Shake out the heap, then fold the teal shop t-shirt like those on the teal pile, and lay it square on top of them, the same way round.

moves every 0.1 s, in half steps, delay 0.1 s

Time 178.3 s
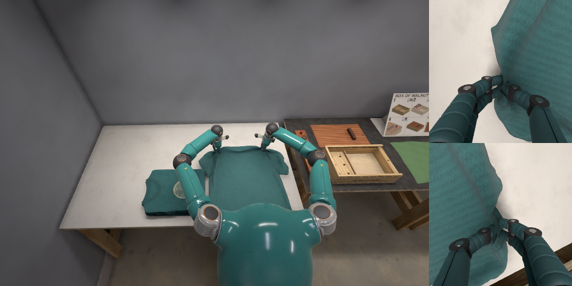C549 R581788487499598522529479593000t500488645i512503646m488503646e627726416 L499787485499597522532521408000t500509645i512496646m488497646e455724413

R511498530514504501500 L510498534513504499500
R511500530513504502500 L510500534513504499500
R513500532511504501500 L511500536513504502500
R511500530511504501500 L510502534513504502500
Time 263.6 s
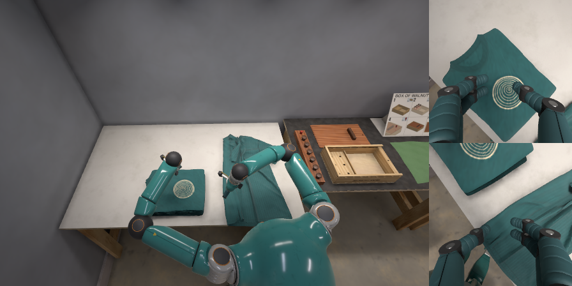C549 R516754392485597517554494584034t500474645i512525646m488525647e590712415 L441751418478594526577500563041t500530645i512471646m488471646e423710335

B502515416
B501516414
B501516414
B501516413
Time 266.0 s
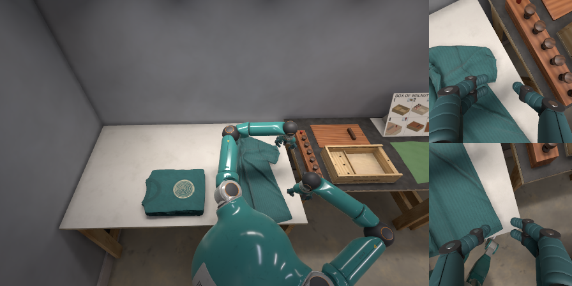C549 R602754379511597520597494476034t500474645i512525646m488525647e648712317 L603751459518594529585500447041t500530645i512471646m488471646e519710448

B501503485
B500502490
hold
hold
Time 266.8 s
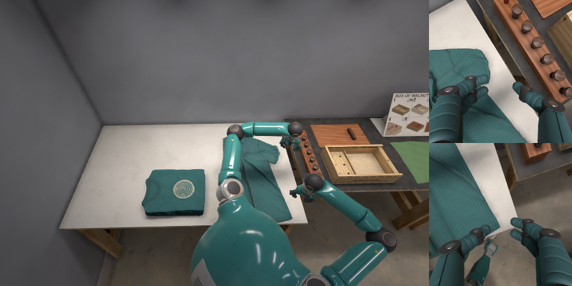C549 R604755377511598519596494473033t500475645i512525646m488524647e648712314 L607751458519594529584500445040t500529645i512472646m488472646e523710450

R489520494493490501500t500502500i500497500m500498500 L491528546494490503500t500486496i500511498m500510498
R488528492491488502500t500507498i500495499m500494499 L489538556494488503500t500497500i500502500m500502500
R486538491490488504500t500499501i500500501m500501501 L487546563494486503500t500488497i500509498m500509498
R486544491488486505500 L487552566493486504500t500506502i500497501m500498501
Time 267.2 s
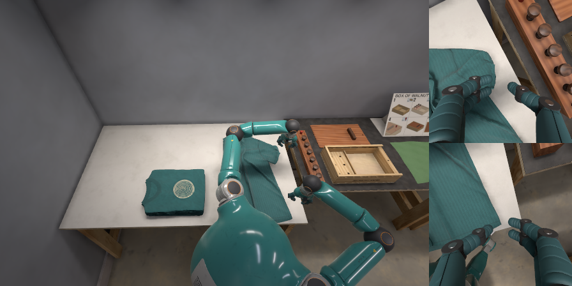C549 R601761375508599514598494482023t500480644i512520646m488520646e648715315 L604759470514596526588500453025t500521644i512478646m488478645e522713450

R488548492488484505500t500497501 L488556565491484502500
R490554492490484504500i500501500m500501500 L488562562491484502500
R490558492490484504500 L490564558493486504500t500503501
R492560494490482504500 L492566553491488505500
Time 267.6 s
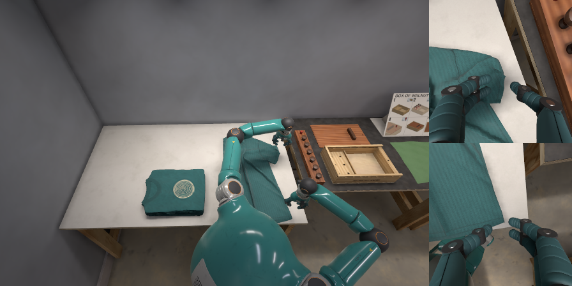C549 R598772373504600506600497494028t500477646i512522647m488522647e647722316 L601772483509597521593500463033t500526645i512476646m488476646e524719450

R493556495491482505500 L495560545493490504500i500499500
R496552496493484504500 L497554535493492501500
R497542497496488501500 L497542524496494501500
R499530499496492501500 L498530515497496503500
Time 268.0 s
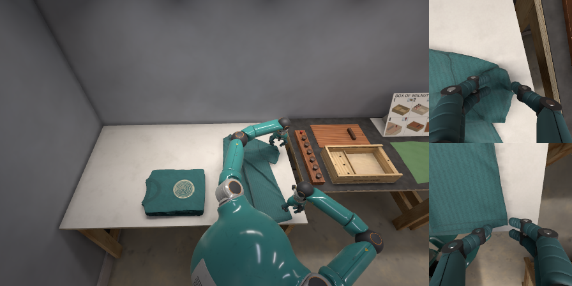C549 R597783372501600501600499506028t500477646i512522647m488522647e647729317 L600784491505599515595500469034t500526646i512475647m488476646e530725449

R499516499 L500514508
hold
hold
hold
R500506500 L500506500499498499500
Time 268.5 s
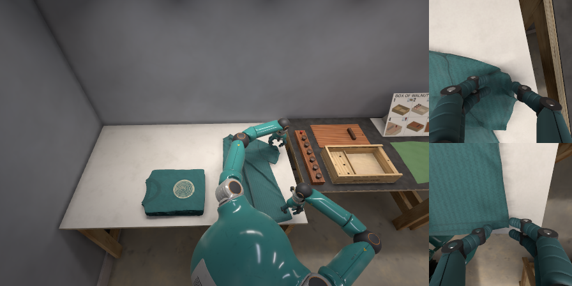C549 R597785372500600500600500508028t500477646i512522647m488522647e646730317 L600786492504599515595500469034t500526646i512475647m488476646e531725449

R500512500500498500500 L500512500497496500500
R500522500500496500500 L499520501494496503500
R499530499500496500500 L497526500491494502500
R499534499500496500500 L499530499491494502500
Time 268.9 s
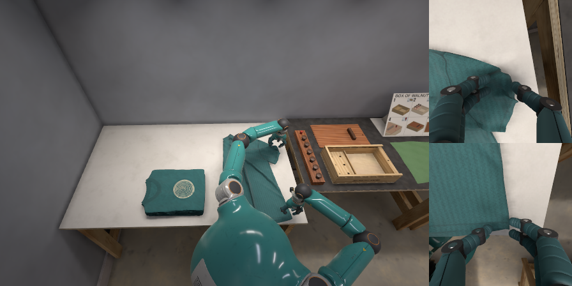C549 R597789372500600500600500509028t500477646i512522647m488522647e646733317 L600789492503599512596500472034t500526646i512475647m488476646e533727448

R499532499500494500500 L499526499493494501500
R499524499 L499520499496496501500
R499514499 L499512501497496500500
R499506499 L500506500
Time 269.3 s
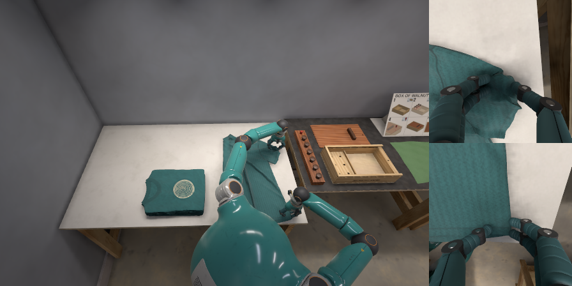C549 R597795371500600499599500512028t500477646i512522647m488522647e646735316 L599794491502600507597500476034t500526646i512475647m488476646e535730447

hold
hold
hold
hold
R500502500 L500504500
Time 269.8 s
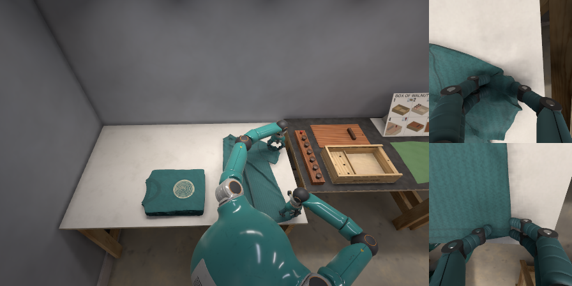C549 R596795371500600499599500512028t500477646i512522647m488522647e646736316 L599794491502600507597500476034t500526646i512475647m488476646e535730447

R500506500 L500506500
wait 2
Rt500499500
L500502500m500499500
R501504501 L500504500
R501508501 L500506500
L500506500m500499501
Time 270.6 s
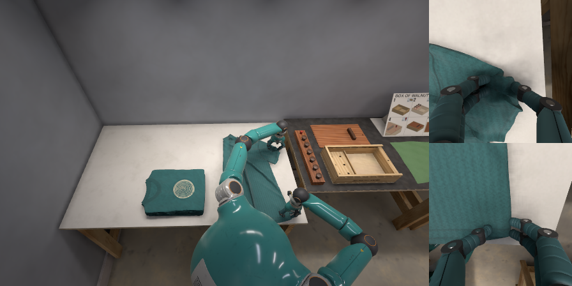C549 R596796371500600500599500512028t500477645i512522647m488522647e646736316 L599795491502600507597500476034t500526646i512475646m488476646e535730447

Rt500499501 Lt500500499
hold
R501506499501500499500 Lm500498501
hold
hold
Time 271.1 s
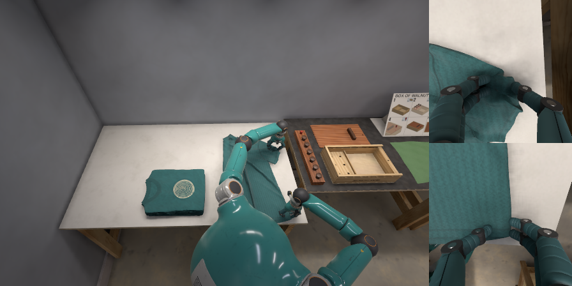C549 R596796371500600500599500512028t500477645i512522647m488522647e646736316 L599795491502600507597500476034t500526645i512475646m488476646e535730447

Rt500503501i500496500m500496500 Lt500497501i500504501m500503501
Rt500504501i500495500m500495500 Li500505500m500504500
R500508500t500504500i500495500m500495500 Lt500496500i500505500
Rt500506500i500495500m500495500 Lt500495500i500506500m500505500
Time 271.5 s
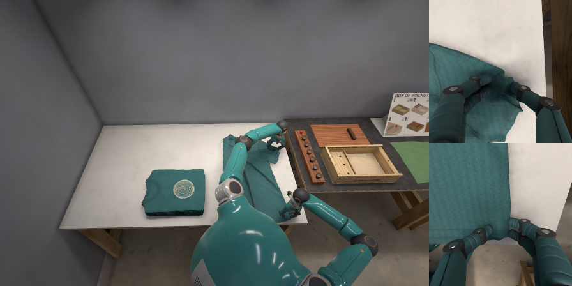C549 R596796371499600500599500513021t500480646i512518647m488518647e646736316 L599795491502600507597500476028t500523646i512479647m488478646e535730447

Rt500500499i500495500m500495500 Lt500495500i500505500
Rt500499500i500495500m500495500 Lt500495500i500505500m500504501
Ri500495500m500494500 Lt500495500i500506500m500504501
R503506500i500495500m500495500 Lt500495500m500504501
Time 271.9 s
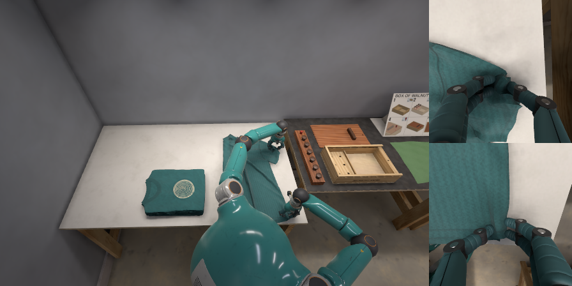C549 R596796371500600500599500512015t500480645i512513647m488513647e646736316 L599795491502600507597500476017t500518645i512484647m488483646e535730447

Ri500495500m500494500 Lt500495500i500506500m500505500
Ri500494500m500494500 Lt500495500i500506500m500505500
Ri500494500m500494500 Lt500495500i500506500m500505500
Ri500494500m500494500 Lt500495500i500506500m500504501
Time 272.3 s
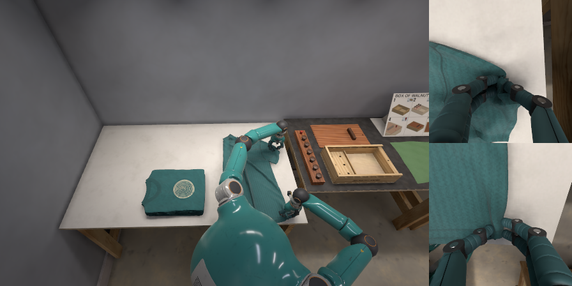C549 R596796371500600500599500512010t500480645i512507647m488507647e646736316 L599795491502600507597500476007t500512646i512490647m488488646e535730447

Ri500494499m500494499 Lt500494499i500506499m500504500
Rt500505499i500495498m500495498 Lt500494499i500507499m500505500
Rt500518493i500487493m500486493 Lt500494500i500507499m500505500
Rt500529486i500479487m500479487 Lt500499500i500505499m500505500
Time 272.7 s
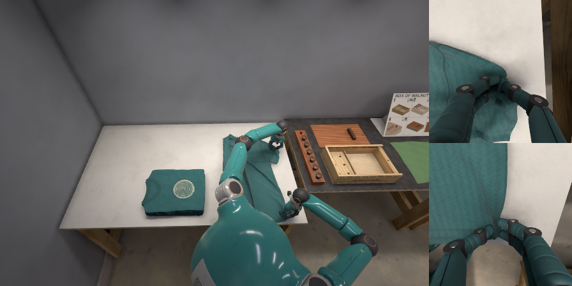C549 R596796371500600500599500512000t500484644i512500645m488501646e646736316 L599795491502600507597500476000t500509646i512492648m488492647e535730447

Rt500529484i500478486m500477486 Li500502499m500506500
Ri500479487 Lm500507499
Lm500507499
Lt500485493i500512494m500510495
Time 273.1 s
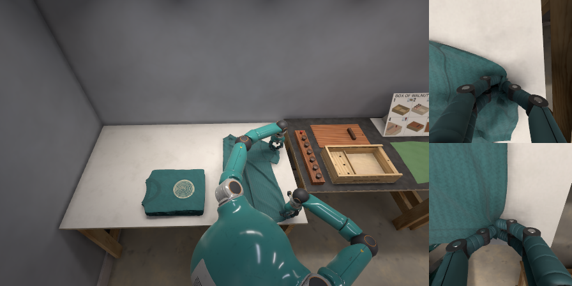C549 R596796371500600500599500512000t500486643i512499645m488501645e646736316 L599795491502600507597500476000t500511647i512493648m488495648e535730447

Lt500474485i500521489m500518489
Lt500466477i500528484m500525484
hold
Lt500468479m500524486
hold
R499504501
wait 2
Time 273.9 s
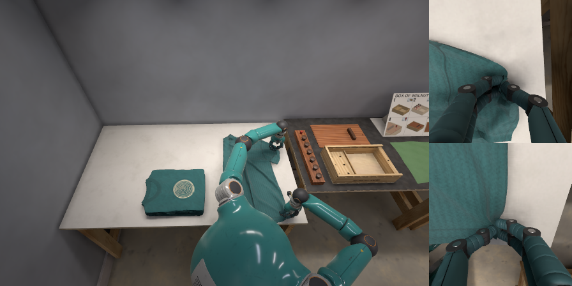C549 R596796371500600500599500512000t500486643i512499645m488501645e646736316 L599795491502600507597499476000t500508645i512496646m488496646e535730447

hold
R497504500
hold
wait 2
R497504500
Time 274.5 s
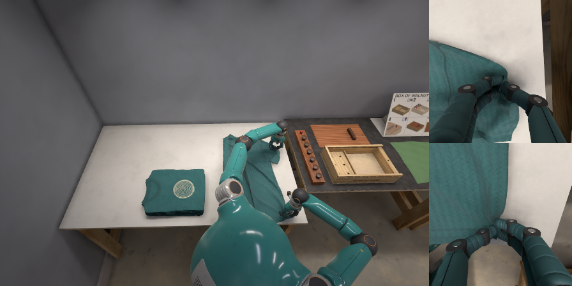C549 R596796371500600500599500512000t500486643i512499645m488501645e646736316 L599795491502600507597499476000t500508645i512496646m488496646e535730447

hold
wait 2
R499500499 L501500501
R500494497 L504494502
R503490494500502500500 L508488500504498499500
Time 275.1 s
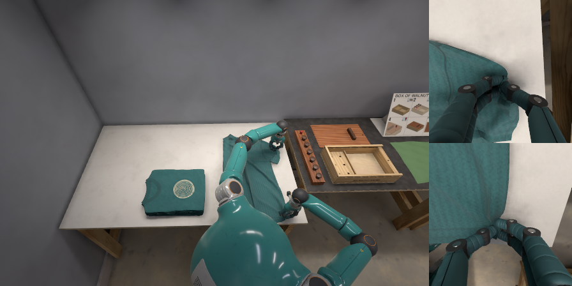C549 R596796371500600500599500512000t500487643i512499645m488500645e646736316 L600795491502600507597500476000t500508645i512496646m488496646e536730447

R503486492 L514482501506496497500
R502488490500504500500 L520484501506496495500
R503492489500506500500 L525490501506496495500
R505496490499506501500 L530496503506496495500
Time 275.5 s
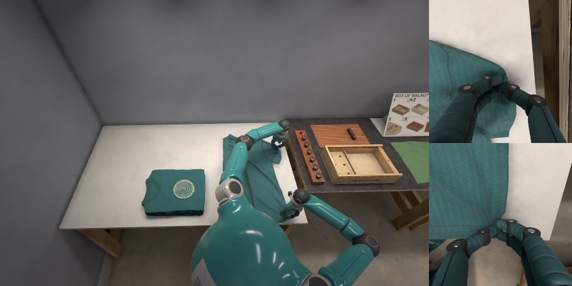C549 R596793369500600500600500509000t500487643i512499645m488498645e647735315 L604792492505599511598498479000t500507645i512496646m488496646e537729447

R503498492499504501500 L530498503506496495500
R500498492500504500500 L530498503506496495500
R500498492500504500500 L528498501506498495500
R503500494500504500500 L525500501506498497500
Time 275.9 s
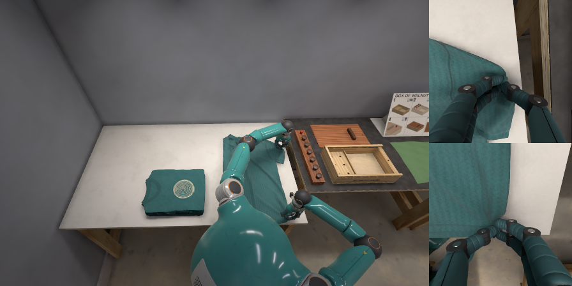C549 R597793367500600500600500506000t500487643i512499645m488498645e648735313 L610791492508598516598495481000t500507645i512496646m488496646e541729446

R503500494 L523502501506498497500
R502500496500502500500 L517500501
R500500497500502500500 L511500501
hold
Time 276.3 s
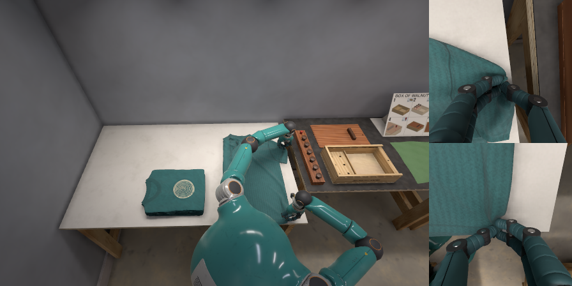C549 R597792366500600500600500504000t500487643i512499645m488498645e648735313 L614791492509598518598494482000t500507645i512496646m488496646e544729444

L503500500
hold
hold
hold
L501498501500498497500
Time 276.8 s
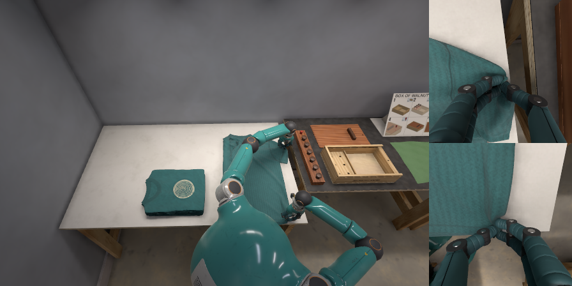C549 R597793366500600500600500504000t500487643i512499645m488498645e648735312 L614791492509598518598494482000t500507645i512496646m488496646e544729444

R500500500500502500500 L504494502
R501498499 L507490502500498497500
R501498499500502500500 L510486502502498496500
R503498497500504500500 L510486502502496496500
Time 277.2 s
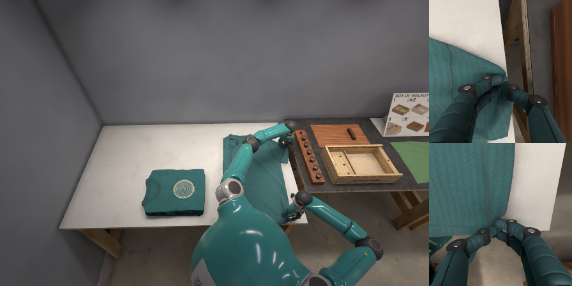C549 R597792366500600500600500503000t500487643i512499645m488498645e649735312 L616789493512597519598491484000t500507645i512496646m488496646e544728444

R500500497500504500500 L510486502502496496500
R500500497 L507490502
L504494502500500497500
hold
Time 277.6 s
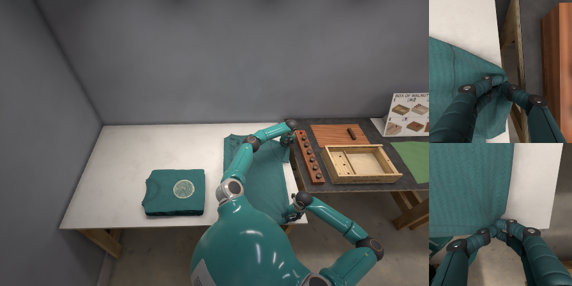C549 R597792365500600500600500501000t500487643i512499645m488498644e649735312 L617787493514597520598489485000t500507645i512496646m488496646e545728444

hold
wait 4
R500498500 L494492500500498500500
R497494500 L487482501500498503500
R493492501 L476470500498498504500
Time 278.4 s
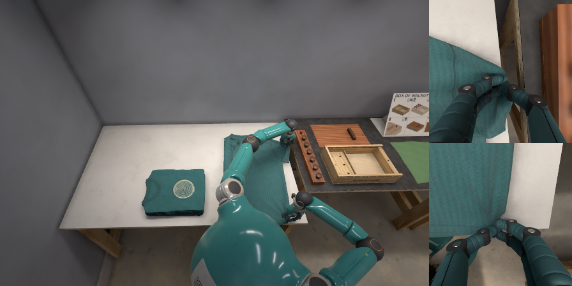C549 R597792365500600500600500501000t500487643i512499645m488498644e649734312 L616786493514597520598489486000t500507645i512496646m488496646e543727445

R490490501 L469466501496496504500
R487488501 L460464501496496504500
R487490501500502500500 L455466501497496506500
R486490499 L450470502497496506500
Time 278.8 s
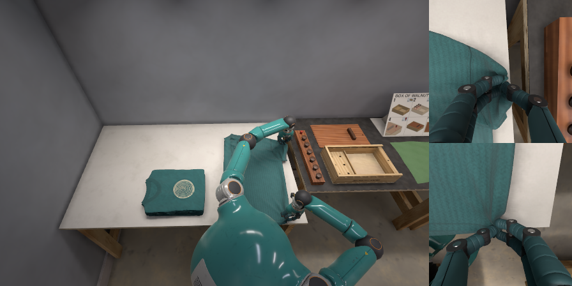C549 R595790366500600500600500501000t500487643i512499645m488498644e648733314 L609778493510598518599492488000t500507645i512496646m488496646e537723447

R484492501 L449474500496496504500
R484492501 L446476500496498504500
R483492499 L446478500497498503500
R483494499 L445482501497498503500
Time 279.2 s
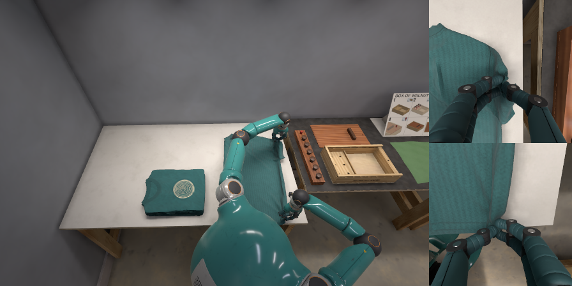C549 R592788366500600500600500500000t500487643i512499645m488498644e647733316 L598773494507598516599495491000t500507645i512496646m488496646e526719450

R482496500 L443486500496498504500
R482496500 L443490500496498504500
R483498499 L443494500497496503500
R483500499 L442500501497496503500
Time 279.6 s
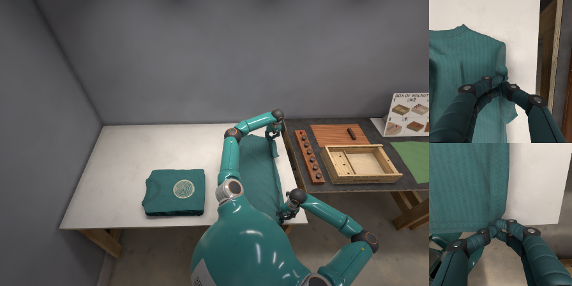C549 R588787366500600500600500500000t500487643i512499645m488498644e645732319 L586770494504599514600497493000t500507645i512496646m488496646e516717451

R483502499 L443506500496496501500
R482504500 L443514500
R483506502 L446520500496498501500
R484506501 L446524500496496501500
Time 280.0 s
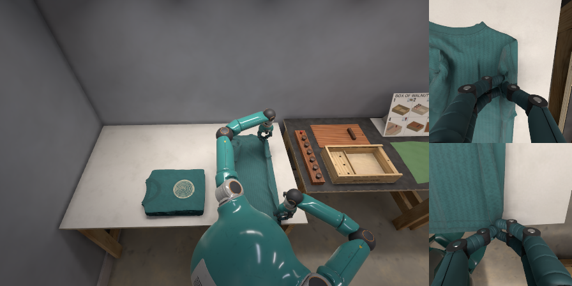C549 R584787366500600500600500500000t500487643i512499645m488498644e643733321 L573772494503599512600497495000t500507645i512496646m488496646e505716451

R483508499 L449526500496496501500
R483510499 L449528500496496501500
R486510499 L452532500496496501500
R486512499 L455538501496498501500
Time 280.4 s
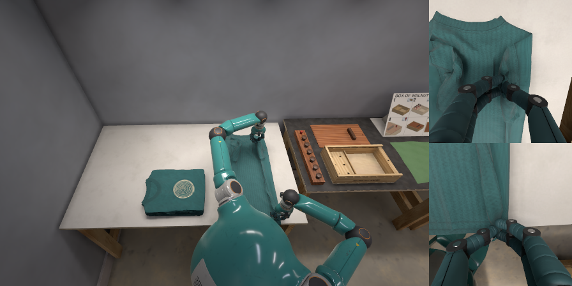C549 R581789366500600500600500500000t500487643i512499645m488498644e641734323 L562778494502600509600498499000t500507645i512496646m488496646e496715449

R486514499 L462542499494498500500
R490512501 L470540500496498498500
R493510501 L476536500497498500500
R494510500 L482528500
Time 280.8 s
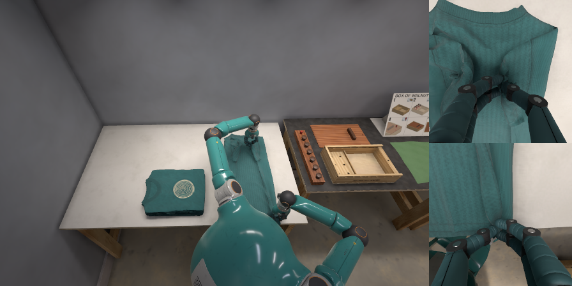C549 R578792366500600500600500500000t500487643i512499645m488498644e640736325 L554786494502600506600498500000t500507645i512496646m488496646e492715449

R496508498 L490520501499500499500
L494510500499500499500
hold
L500500500
